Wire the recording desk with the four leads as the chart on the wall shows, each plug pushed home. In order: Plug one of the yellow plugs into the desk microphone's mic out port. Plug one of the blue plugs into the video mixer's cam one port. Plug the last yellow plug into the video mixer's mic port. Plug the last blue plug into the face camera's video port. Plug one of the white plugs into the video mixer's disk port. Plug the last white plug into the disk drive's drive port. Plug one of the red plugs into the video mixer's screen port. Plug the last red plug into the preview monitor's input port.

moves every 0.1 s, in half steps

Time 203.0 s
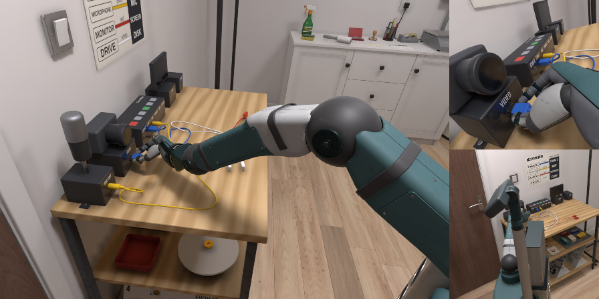C533 R444619418413549504504498600006t512533624i515564626m507545562e543548337

Rt504517495i503483495
Rt504519494i503480494
Rt505522492i504477492
R501500498i504475491
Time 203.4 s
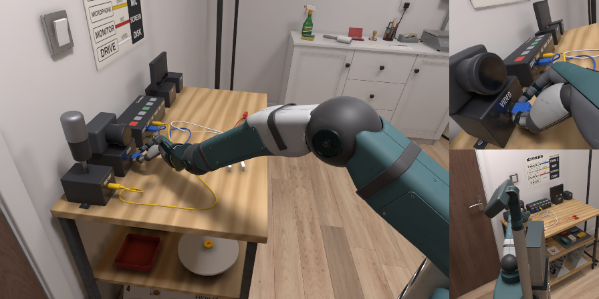C533 R444619418413549504504498600005t512534623i515564626m507545562e543548337

R506500499
R510500499
R513498499t503516494i503482494
Rt502510497i502489497
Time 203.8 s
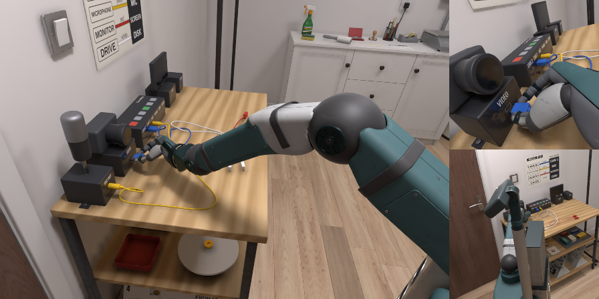C533 R446619418413549505504498600006t513534624i515564626m507545562e544547337

hold
hold
R500500500500500500500
hold
R502500501
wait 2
